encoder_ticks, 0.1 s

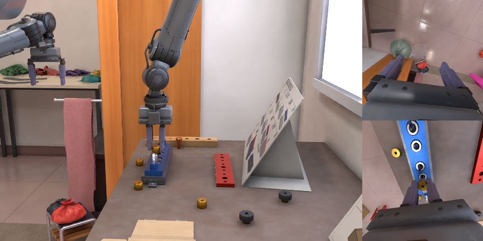R joints 26 94 -89 119 -31 -22 -71, 159 -466 95, -1 0 -100, -11 -99 0, 25. L joints 26 -13 -43 86 21 -115 24, 457 -76 249, 0 0 -100, 0 100 0, 94. Torso joints 561. Base. Camera -973 -479 466, 97 -5 -25, -5 -100 0
2345,3114,1041,3400,1699,1801,1240,25,2346,1902,1561,3024,2291,739,2322,94,561,0,0,2048

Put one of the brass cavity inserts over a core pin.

2341,3106,1038,3391,1705,1800,1237,0,2346,1902,1561,3024,2291,739,2322,94,561,0,0,2048
